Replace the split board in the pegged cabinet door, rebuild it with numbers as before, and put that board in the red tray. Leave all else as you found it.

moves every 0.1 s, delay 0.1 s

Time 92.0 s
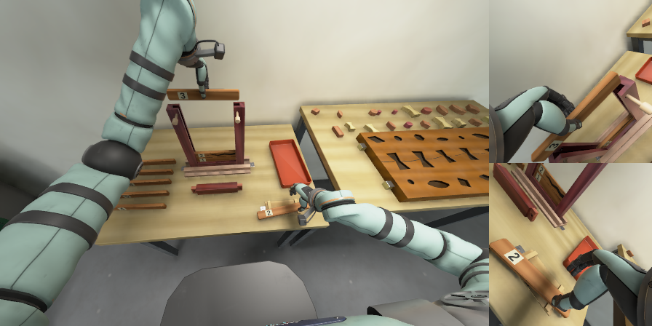C553 R548638308500600500478500597049t513508604i518570605m504570606e620594251 L472566358500599490505490401007t513469605i518449604m504449602e436568296

hold
L493497492e489500498
L486496484e475499497
L477496474501500499500e456495493
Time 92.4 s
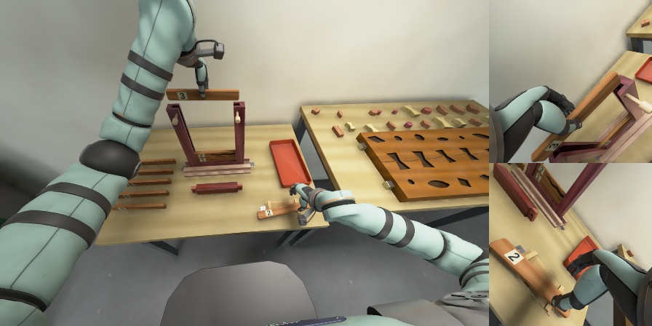C553 R548638308500600500478500597049t513508604i518570605m504570606e620594251 L471566357500599490505490401007t513469605i518449604m504449602e434568296

L470496466e440488487
L465501461e434484480
L463508460499500499500e437488473
L464517463
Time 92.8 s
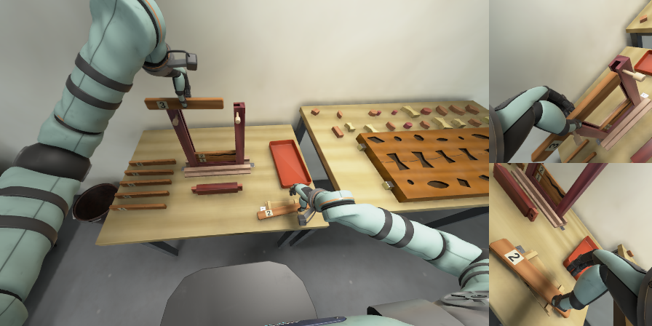C553 R548639308500600500478500597049t513508604i518570605m504570606e620594251 L459567344501600492505492400007t513469605i518449604m504449602e410564290

L465525467
L468532471
L470536474e478536465
L471539476500500499500
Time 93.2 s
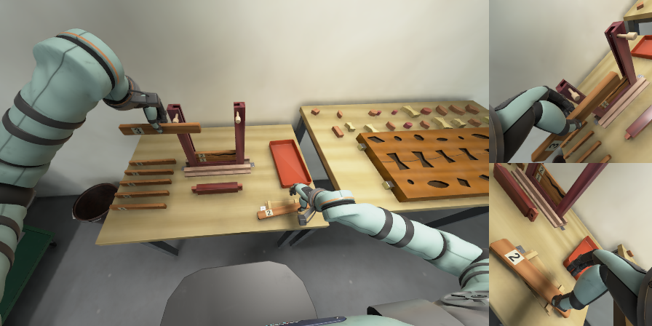C553 R548638308500600500478500597049t513508604i518570605m504570606e621594251 L444578330502600492505492400007t513469605i518449604m504449602e391570275

L471540476
L472539476e490538455
L472539476e496538453
L472539476e499535450
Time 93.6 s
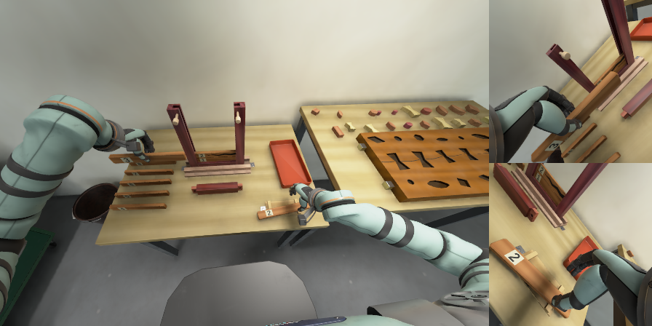C553 R549638308500600500478500597049t513508604i518570605m504570606e621594251 L432595319503600492504492400007t513469605i518449604m504449602e384588256

L473539476500500500500e503532448
L473539476501500500500e506528447
L472538476e509523447
L472538476e511518449
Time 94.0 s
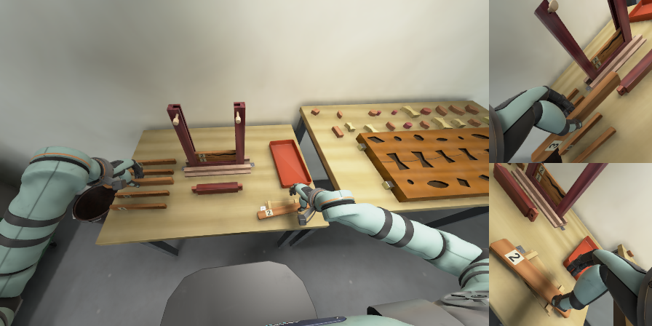C553 R549638308500600500478500597049t513508604i518570605m504570606e621594251 L419614309504600493504493400007t513469605i518449604m504449602e385603232

L472539476e513514452
L474540477
L476541479
L483541486501500500500
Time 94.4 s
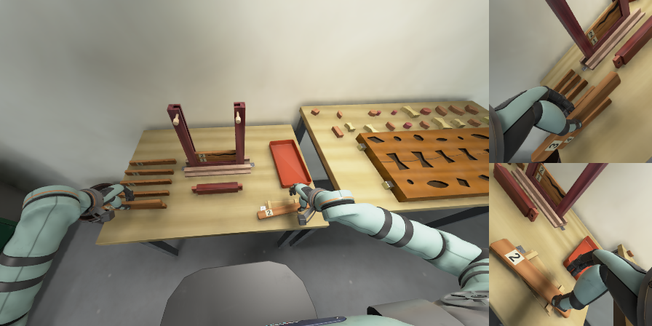C553 R548639308500600500478500597049t513508604i518570605m504570606e621594252 L407632299504600493504493400007t513469605i518449604m504449602e391609211

L491539492
L497529496
L501519499
L501513500
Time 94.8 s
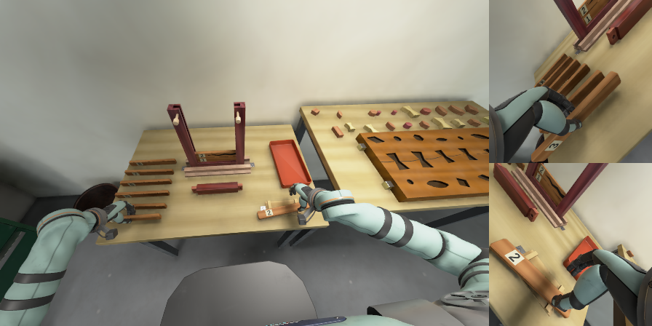C553 R549639308500600500478500597049t513508604i518570605m504570606e621594252 L402649295504600494504493400007t513469605i518449604m504449602e397612202

L500510499
L500505499
hold
hold
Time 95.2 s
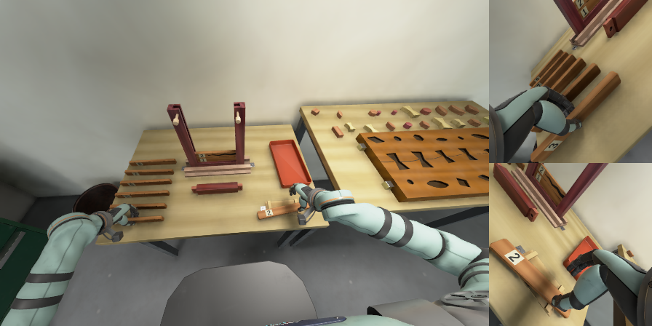C553 R548639308500600500478500597049t513508604i518570605m504570606e620594252 L402654295504600494504493400007t513469605i518449604m504450602e399614202

hold
Lt500495498i500502499m500502499
Lt500499500i500500501m500501500
Lt500501500i500499500m500499500
L501498499t500502500i500498500m500498500
L501491499t500502500i500498500m500497500
L501482500t500503500i500497500m500497500e497499503
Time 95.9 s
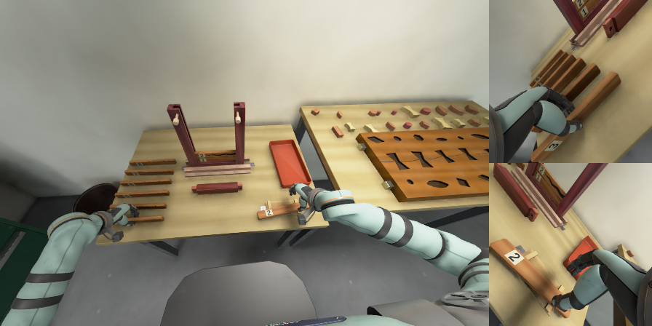C553 R548639308500600500478500597049t513508604i518570605m504570606e620594252 L402653295504600494504493400011t513471605i518447604m504448602e399614202

L507476505t500511500i500492501m500491502
L517475511
L529479519m500494502
L539484525500500501500i500499500m500499501
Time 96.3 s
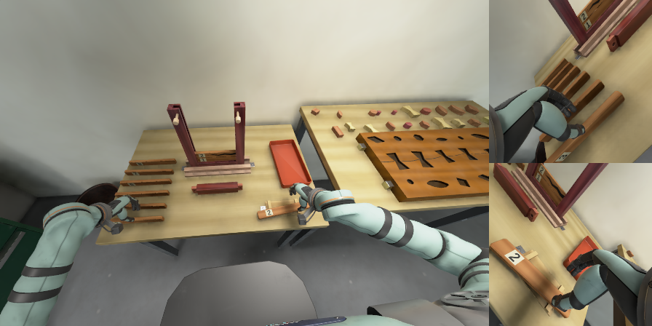C553 R549638308500600500478500597049t513508604i518570605m504570606e621594252 L407644299504600494504493400027t513480605i518440605m504440604e397614206

L543485529t500501500e517514541
L544485529501500500500
L545485529501500500500
L544486528
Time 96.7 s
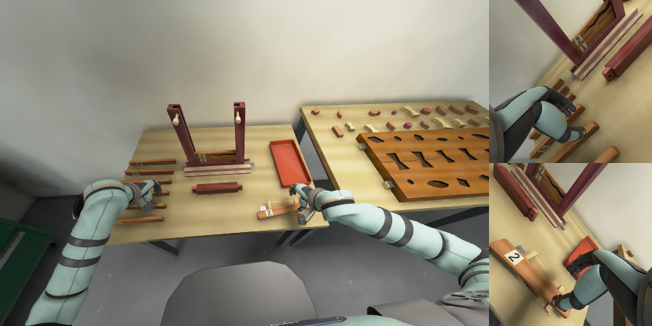C553 R548639308500600500478500597049t513508604i518570605m504570606e620594251 L426638312502600494505494400030t513482605i518440605m504440605e404619223

L543486528501500500500
L543485529i500499500
L544485529501500501500
L543486528
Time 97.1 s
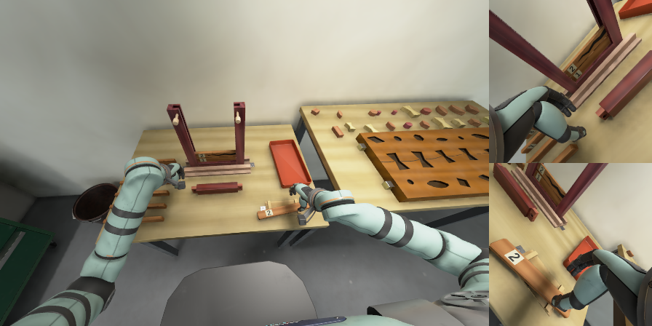C553 R548639308500600500478500597049t513508604i518570605m504570606e620594251 L446632325502600495505495400030t513482605i518440605m504440605e415620242

L543485528502500500500
L543485529e519484539
L539487532501501500500e513477541
L533489535e508472541
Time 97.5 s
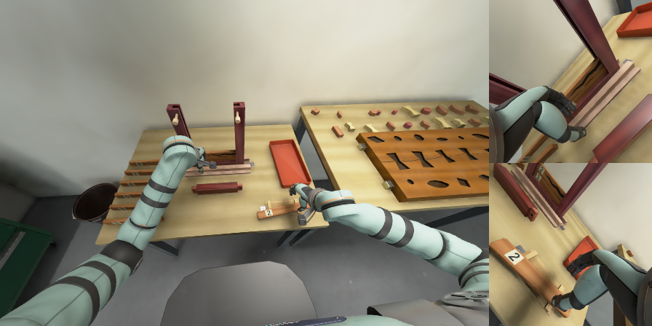C553 R548638308500600500478500597049t513508604i518570605m504570606e620594251 L465626339500600496505496400030t513482605i518439605m504440605e427616260

L519493539e504470537
L504500540e503474528
L498509529e501484516
L497517515
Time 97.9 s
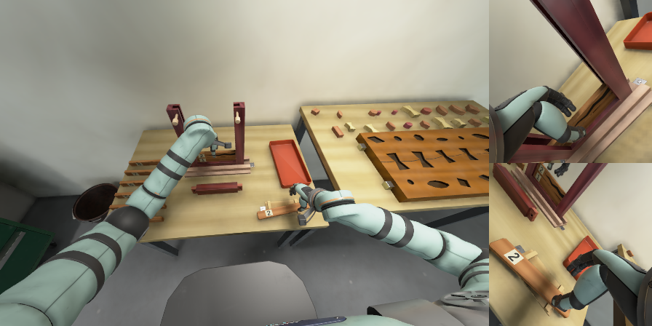C553 R548639308500600500478500597049t513508604i518570605m504570606e620594251 L472625355500600495504495400030t513482605i518439605m504440605e431604275

L497519506
L498517501
L498509499501500500500
hold
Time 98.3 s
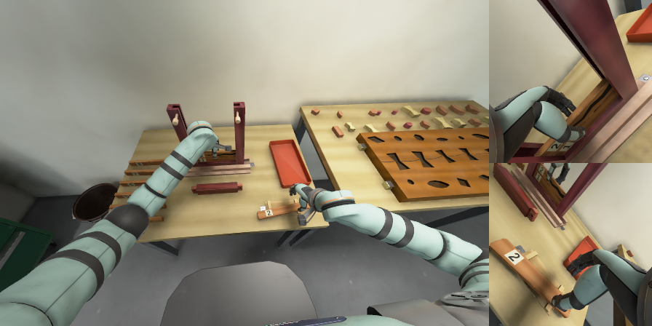C553 R548638308500600500478500597049t513508604i518570605m504570606e620594251 L472633358500600496504496400030t513482605i518439605m504440605e431603276

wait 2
Lt500494501i500503501m499504501
Lt500491500i501506499m499507498
Lt500491500i501507499
Lt501488498i500507498m500507497
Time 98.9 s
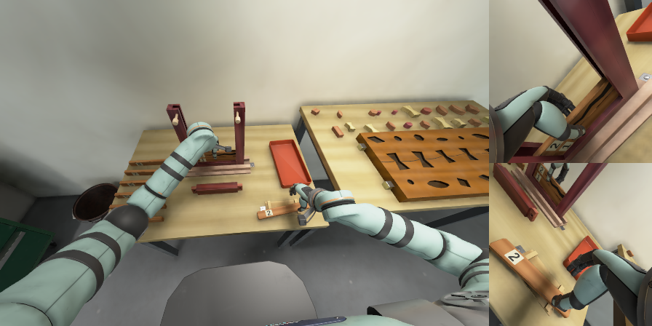C553 R548639308500600500478500597049t513508604i518570605m504570606e620594251 L472634358500600497504497400024t513478605i518441606m503443605e431603276

Lt502489498i499506499m501506498
Lt502489498i499505499
Lt502489497i500505499m501505498
Lt501489497i500506499m500506498
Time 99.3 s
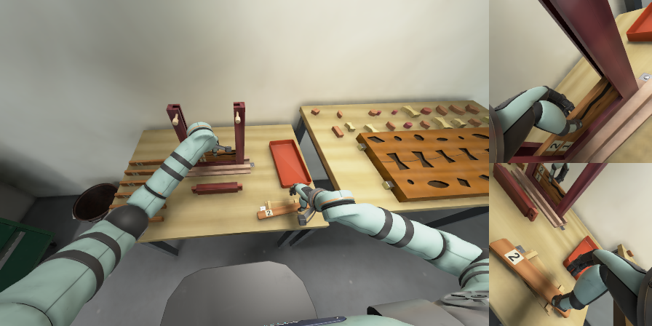C553 R548639308500600500478500597049t513508604i518570605m504570606e620594251 L472634358500600497504497400008t514469605i518448604m504449603e431603276

Lt500488496i500506498
hold
hold
L499491499
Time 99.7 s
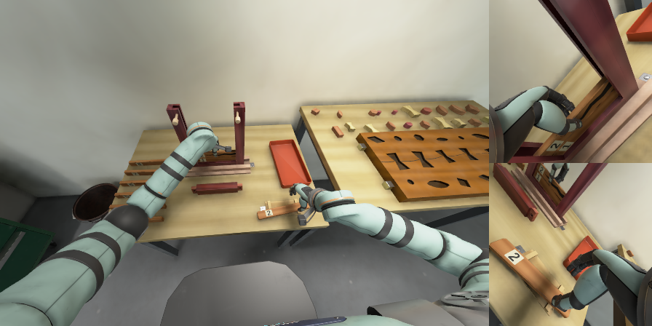C553 R548639308500600500478500597049t513508604i518570605m504570606e620594251 L472634358500600497504497400007t514469605i519449604m503449603e431603276

L499481499
L500468499
L500459498
L500456498
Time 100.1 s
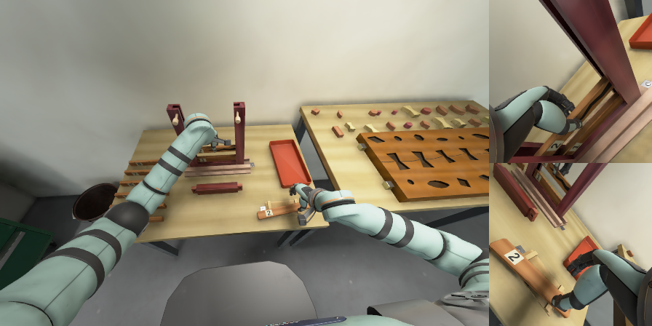C553 R548638308500600500478500597049t513508604i518570605m504570606e620594251 L472623358500600497504497400007t514469605i519449604m503449603e431602277

L499455499
L499454499e499479516
L500454499e495475518
L499455499e500477516
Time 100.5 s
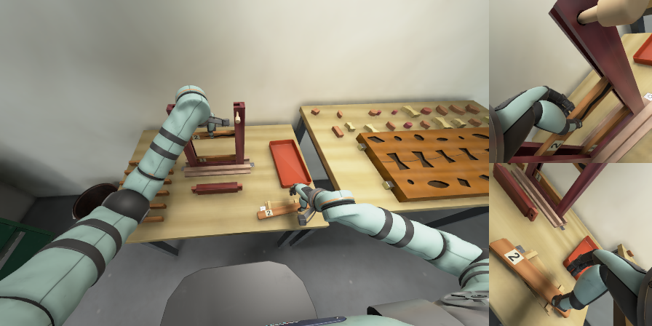C553 R548638308500600500478500597049t513508604i518570605m504570606e620594251 L472604358500600497504497400007t514469605i519449604m503449603e433595283

L499455499e506478514
L499455498
L499455498
L499455499499499500500e501468514
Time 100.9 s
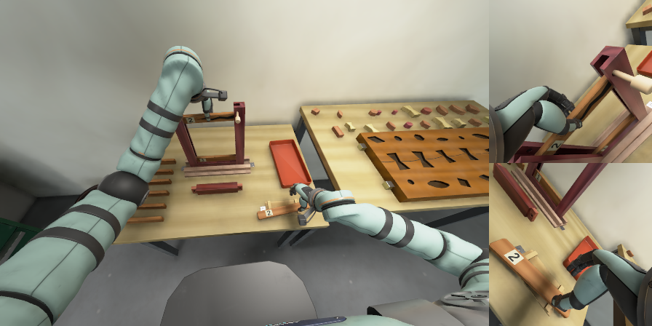C553 R548638308500600500478500597049t513508604i518570605m504570606e620594251 L472584358500600497504497400007t514469605i519449604m503449603e434585289

L499457499498499500500e499465514
L499466499496500499500e504471511
L499477499495500499500
L499487499497500500500
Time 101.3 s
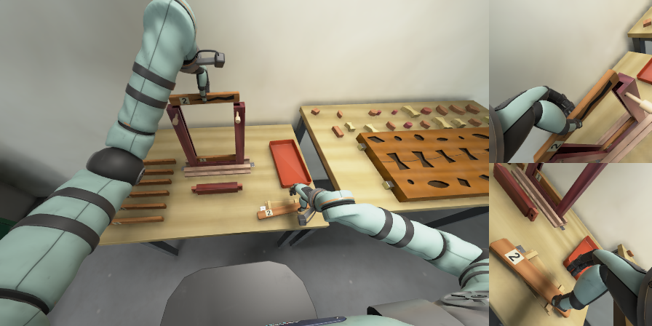C553 R548638308500600500478500597049t513508604i518570605m504570606e620594251 L472568358501600492505492400007t514469605i519449604m503449603e436572295

hold
L499498498500500500500
hold
L499499497
L500499490e493501499
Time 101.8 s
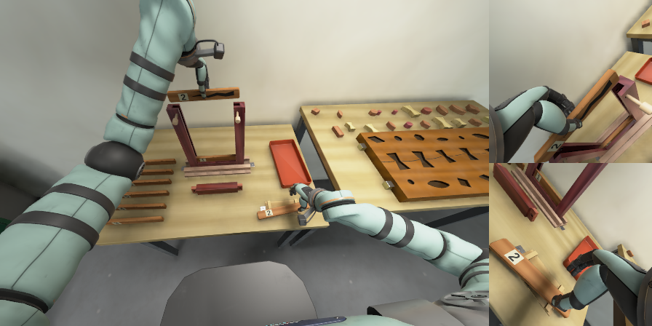C553 R548638308500600500478500597049t513508604i518570605m504570606e620594251 L472566358501599490505490401007t514469605i519449604m503449603e437569296

L500498481e483500498
L501498468e468494497
L503500457500501500500e455484496
L503508452e452479493
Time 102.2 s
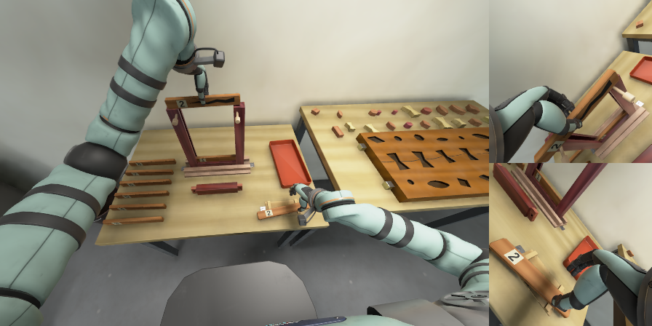C553 R548639308500600500478500597049t513508604i518570605m504570606e620594251 L473567348500600491504491400007t514469605i519449604m503450603e428568295

L504518452e459482490
L504530459499500500500
L505540467
L505546476
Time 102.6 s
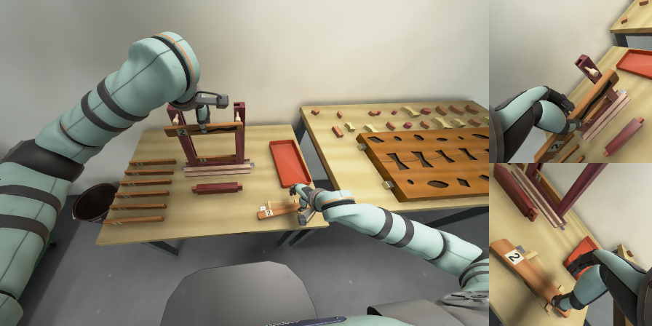C553 R548638308500600500478500597049t513508604i518570605m504570606e620594251 L475578330500600492504492400007t514469605i519449604m503450603e412563291

L505548482499501500500e500542487
L504548483500501500500e504547484
L504548483e503545480
L504549484e504542478
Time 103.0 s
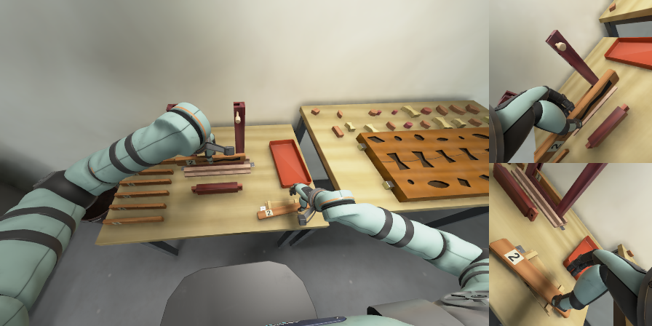C553 R548638308500600500478500597049t513508604i518570605m504570606e620594251 L477600321500600492503492400007t514469605i519449604m503450603e410579285

L504549484e503539476
L504549484
L505548484501501501500e503532473
L504548485e502528473
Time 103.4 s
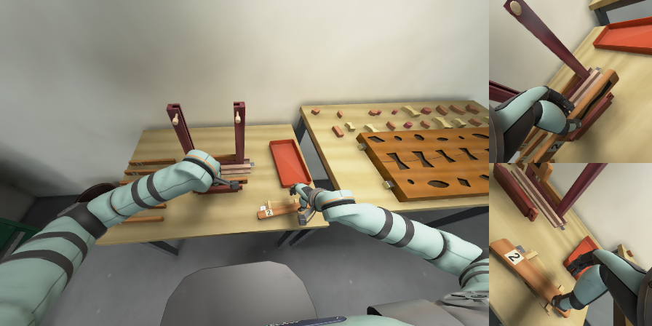C553 R548638308500600500478500597049t513508604i518570605m504570606e620594251 L479622315499600492503492400007t514469605i519449604m503450603e411597275

L503548486e499520478
L502545491e497512485
L501539496e498507490
L500528498e498504494
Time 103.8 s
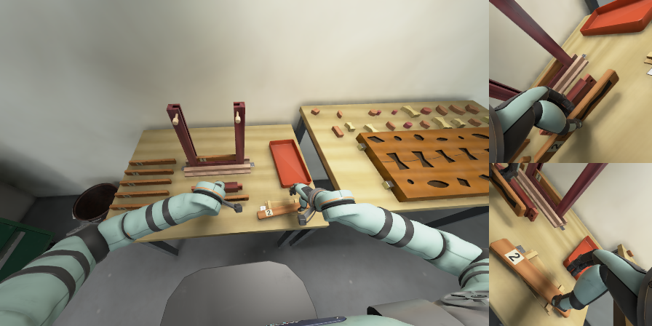C553 R548638308500600500478500597049t513508604i518570605m504570606e620594251 L481644310498600492503492400007t514469605i519449604m503450603e412606265

L499517499
L499512499
L499509499
L499504499
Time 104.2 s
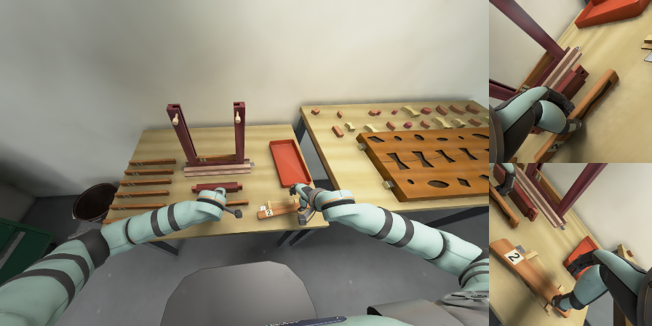C553 R548638308500600500478500597049t513508604i518570605m504570606e620594251 L481652310498600492502492400007t514469605i519449604m503450603e412608263

hold
L500499499
hold
Lt500491497i500504498m500504498
Lt500497499i500501499m500501499
Lt500501500i500499500m500499500
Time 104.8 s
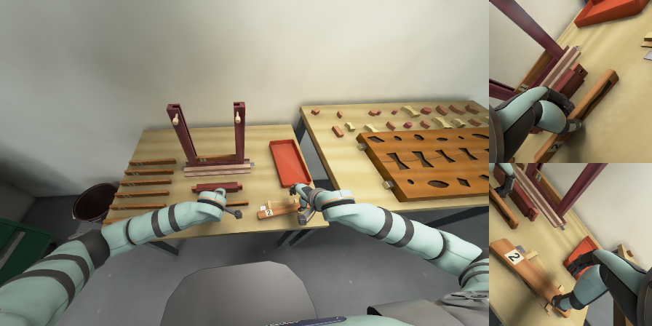C553 R548638308500600500478500597049t513508604i518570605m504570606e620594251 L481653310499600492503492400007t514469605i519449604m503450603e412608263

Lt500501500i500499500
R500500499 L499498499t500502500i500498501m500498501
R500507498 L499491499t500502499i500497500m500497500
R500515498e499503497 L500482500t500507500i500494501m500493501
R500521498 L501472502499500500500t499511500i500491501m500491501
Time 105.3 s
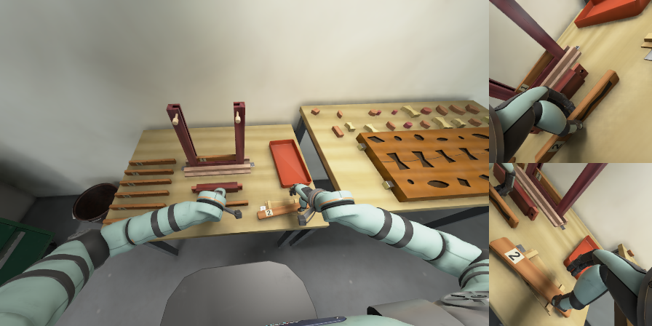C553 R549640308500600500478500597049t513508604i518570605m504570606e620594250 L481652310499600492502492400012t514471605i519446604m503447603e411608263

R500523498 L504464504496500499500i499493501m500493502e506492514
R500520499 L507457510491499499500i499497501m500497502e513487523
R500516499 L509452514487499499500i499501500e519481530
R499509499 L511449516486499499500e520473535
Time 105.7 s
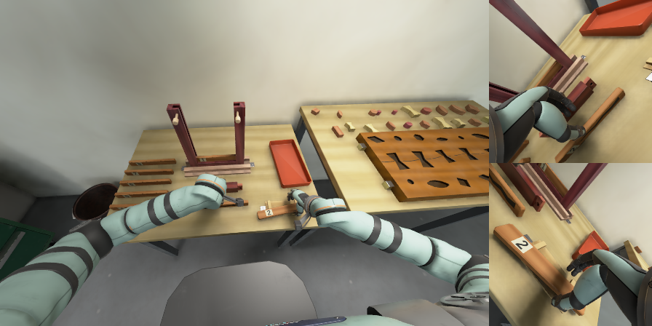C553 R549650308500600500478500597049t513508604i518570605m504570606e619597249 L482637313500599485503485401030t513481605i518438605m503439605e415605269

L512449516486499498500i500501500
R500498499 L511451515487500498500
L510455513488500499500
L507465509490499499500
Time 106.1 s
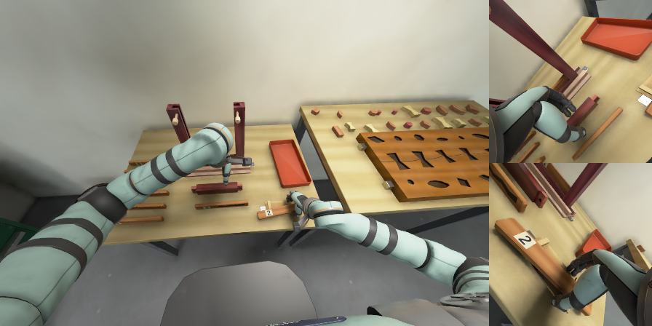C553 R549653307500600500478500597049t513508604i518570605m504570606e618598247 L487615319502594465503465406030t513482605i518440605m503439606e422590284

L504476505493499499500
L502487502497500499500
hold
hold
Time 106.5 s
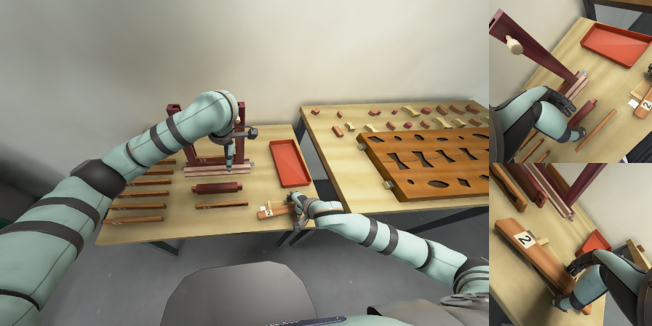C553 R549653307500600500478500597049t513508604i518570605m504570606e618598247 L490604322503589455504455411030t513482605i518440605m503440606e425578291

hold
hold
Rt501507500i500494500m500494500
Rt501513501i501495501m499494501
Ri501495501m499494501
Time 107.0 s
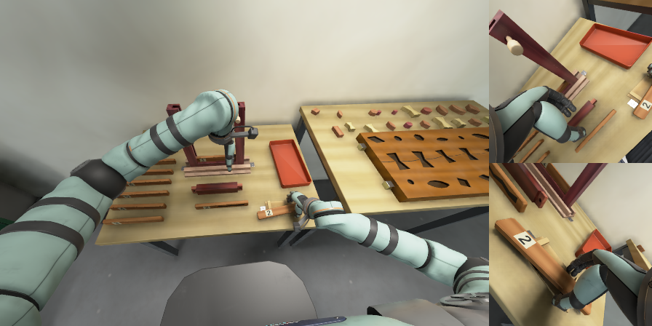C553 R549653307500600500478500597044t513511605i518567605m504567606e618598247 L490604322504589455504455411030t513482605i518440605m503440606e425578291

Rt501512500i500495501m500494501
Rt501510499i500493500m500493499
Ri499493499m501492499
Rt501511498i499492499m500492498
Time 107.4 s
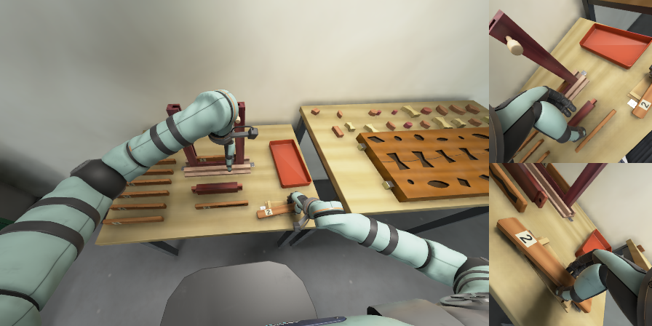C553 R549653307500600500478500597027t515522605i519562606m503561607e618598247 L490604322504589455504455411030t513482605i518440605m503440606e425578291

Rt501516496i499492499m501492498
Rt500517496m500492498
Rt499517496m501491498
Rt498517496
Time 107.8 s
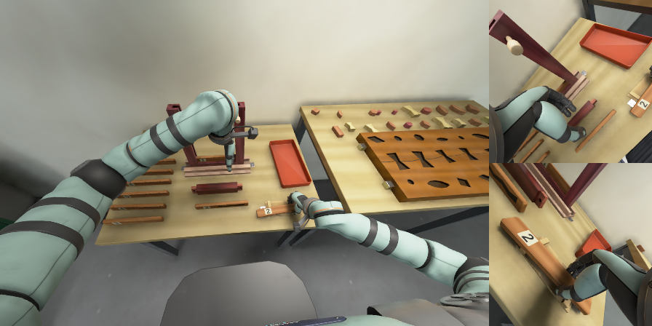C553 R549653307500600500478500597025t515523605i518561606m503560607e618598247 L490604322504589455504455411030t513482605i518440605m503440606e425578291

Rt497517496
R499497499
R499490499
R499482500
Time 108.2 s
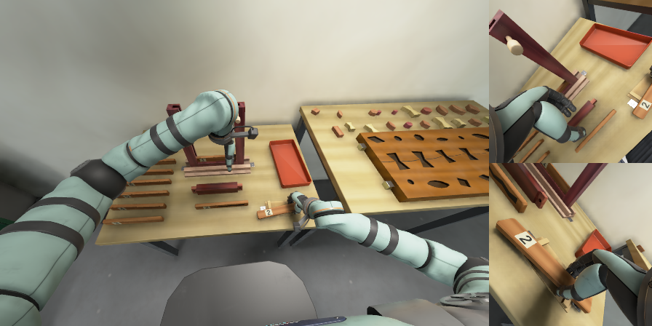C553 R549652307500600500478500597025t513523606i518561607m504561607e618598247 L490604322504589455504455411030t513482605i518440605m503440606e425578291

R499474499
R498469499502500500500
R491472500506500501500
R483478501511501502500
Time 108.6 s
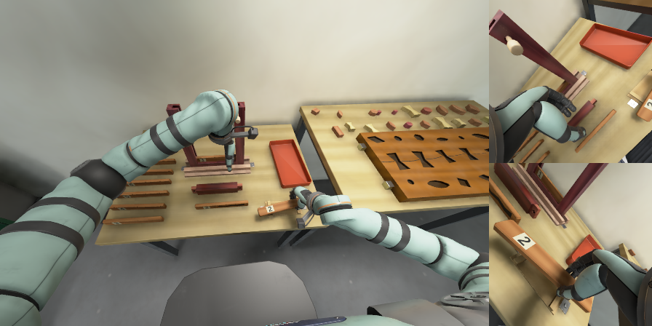C553 R548641308500600502478498597025t512523606i518560607m504561607e620595249 L490604322504589455504455411030t513482605i518440605m503440606e425578291

R478482502515502502500
R475485502517502502500
R473486502519502503500e479524494
R473487502519502503500e479522495
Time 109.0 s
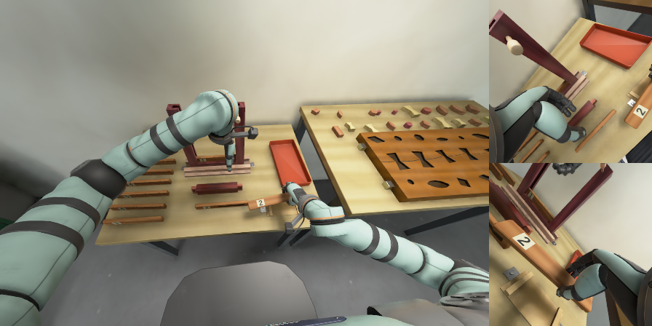C553 R538634310497597525481475595025t512523606i518560607m504561607e614604247 L490604322504589455504455411030t513482605i518440605m503440606e425578291

R473487502518502503500e478520496
R473487502518502503500e477518497
R474487502519502503500e478516499
R474488502519502503500e478515502
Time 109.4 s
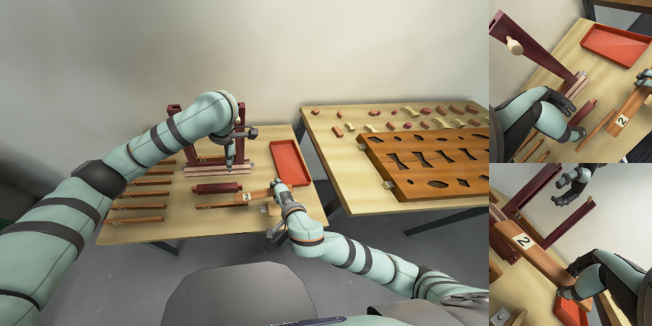C553 R526628312494586551486448584025t512523606i518560607m504561607e603613245 L490605323504589455504455411030t513482605i518440605m503440606e425578291

R473488503518502503500
R474487503518502503500
R474487503519502503500
R474488503518501502500
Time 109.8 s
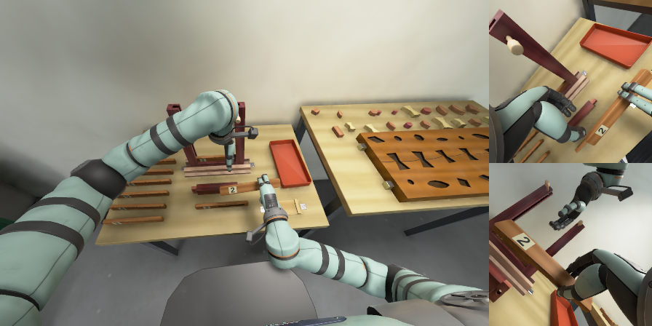C553 R515622314493568573491426567025t512523606i518560607m504561607e593619246 L490604322504589455504455411030t513482605i518440605m503440606e425578291

R475489502517501502500e478506512
R477489502516501503500
R483491502512501502500
R489494501508501501500
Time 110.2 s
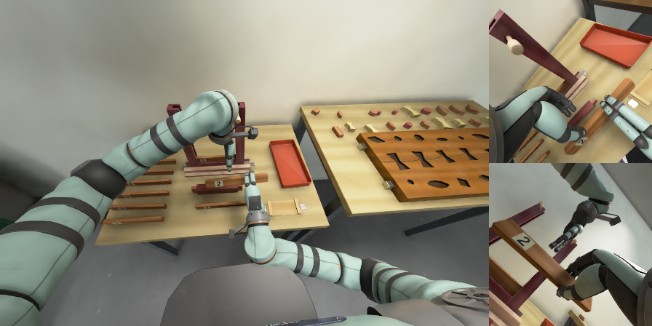C553 R504617316492547588495412547025t512523606i518560607m504561607e583623250 L490604322504589455504455411030t513482605i518440605m503440606e425578291

R495496500504500501500
R499498499
hold
hold
hold
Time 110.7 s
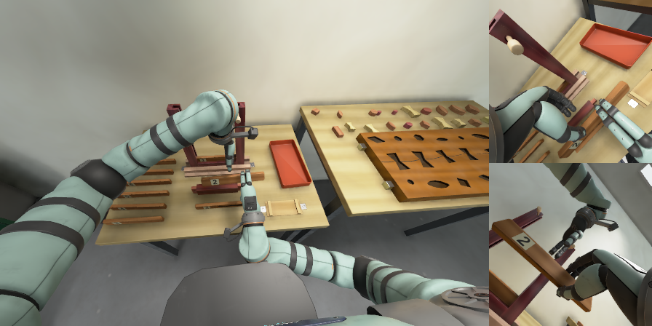C553 R502616316492542590496409542025t512523606i518560607m504561607e579623251 L490604322504589455504455411030t513482605i518440605m503440606e425578291

hold
L500505495502499498500e500513494
L501512491503498497500e499522490
L502517489503498497500
L502518489503499498500
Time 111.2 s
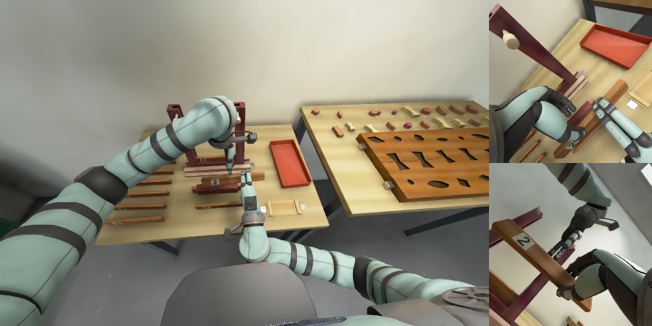C553 R502616317492542590496409542025t512523606i518560607m504561607e580623251 L491607321507590457504457410030t513482605i518440605m503440606e425583289

L502516491
L501513493
L501507495
hold
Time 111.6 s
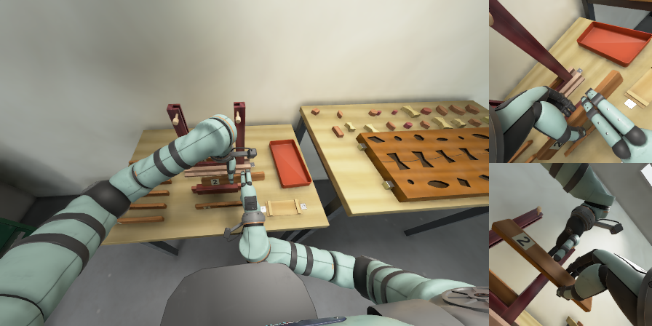C553 R502616317492542590496409542025t512523606i518560607m504561607e580623251 L491615317508591460504459409030t513482605i518440605m503440606e424590285

hold
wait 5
Lt500494501i500503501m500504501
Lt500491500i501507499m500507498
Lt501491499
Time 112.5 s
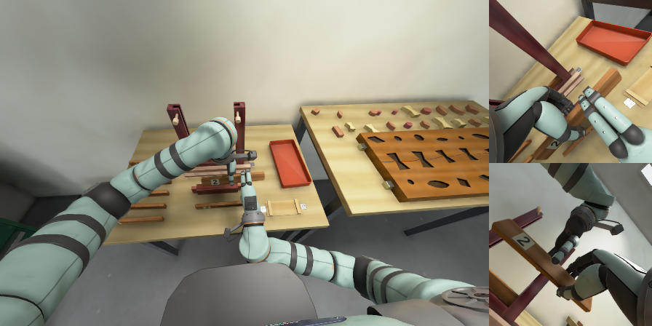C553 R502616317492542590496409542025t512523606i518560607m504561607e580623251 L492616317508591460504459409027t513480605i518441606m503441606e424590285

Lt501488498i500507498m500507497
Lt502489498i499507498m500507497
Lt501491498
Lt501491498i499506498m501506497
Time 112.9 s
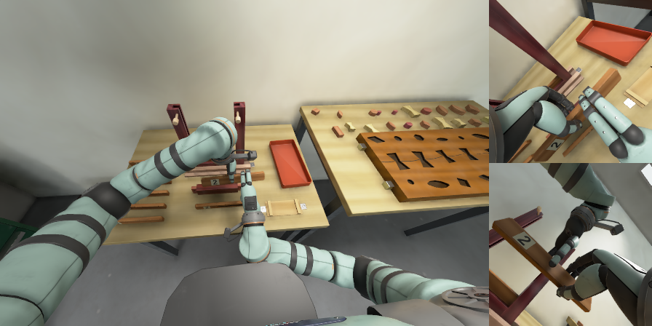C553 R502616317492542590496409542025t512523606i518560607m504561607e580623251 L492616317508591460504459409008t514470604i518448604m503449603e424590285

Lt501489497i500506498m501506497
Lt500489497
Lt500488496
hold
Li499506498
Rt499505499i500495499m500493498
Rt500502500i500498500m500497500
